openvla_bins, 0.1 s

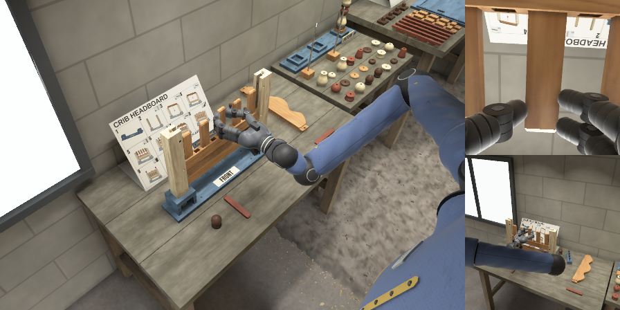R -29 -132 1282, -72 -51 47, -69 52 -50, 29, tips 0 -26 176, 15 24 178, -15 25 177. Base. Camera 1889, 1 -68 -74

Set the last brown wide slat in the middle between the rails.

128 130 130 128 128 128 24 128 128 128 128 128 128 128 128 128 128 128 128
